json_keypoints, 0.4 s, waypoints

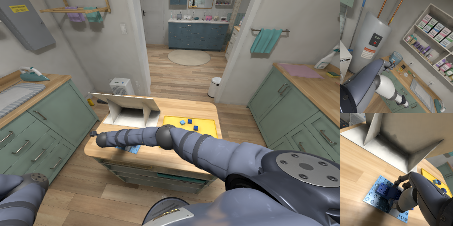R 571 91 39, -1 1 -100, 77 -64 -1, 19, tips 17 22 124, 25 68 126, 7 45 63, -10 43 56, -22 42 51. L 415 561 569, 89 35 -29, 38 -93 4, 96, tips 15 12 123, 21 -106 124, 4 -106 125, -13 -107 122, -28 -104 102. Base. Head -23 47. Camera 124 -30 704, 62 -26 -74, -38 -92 0
{"right": {"points": [572.4, 90.0, 159.0, 556.1, 103.6, 39.2, 586.3, 78.4, 38.7], "thumb": [17.4, 22.1, 124.2], "index": [24.6, 67.6, 125.6], "middle": [6.7, 45.3, 62.6], "ring": [-10.0, 43.2, 55.8], "little": [-22.1, 42.1, 50.6]}, "left": {"points": [308.0, 519.1, 604.3, 436.5, 507.3, 571.3, 392.9, 614.6, 566.6], "thumb": [15.0, 12.0, 123.1], "index": [21.1, -105.7, 124.2], "middle": [4.0, -106.2, 125.3], "ring": [-12.5, -106.9, 121.5], "little": [-28.1, -104.4, 102.2]}, "base": [0.0, 0.0, 0.000], "head": [-0.395, 0.826]}

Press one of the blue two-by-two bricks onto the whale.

{"right": {"points": [569.3, 81.1, 187.5, 549.7, 98.6, 67.9, 587.5, 67.6, 67.1], "thumb": [15.7, 16.1, 124.1], "index": [19.2, 76.9, 125.7], "middle": [6.7, 44.0, 71.4], "ring": [-10.0, 40.7, 63.4], "little": [-21.1, 39.6, 57.1]}, "left": {"points": [306.9, 518.8, 604.6, 435.5, 507.0, 571.7, 391.8, 614.4, 567.0]}}
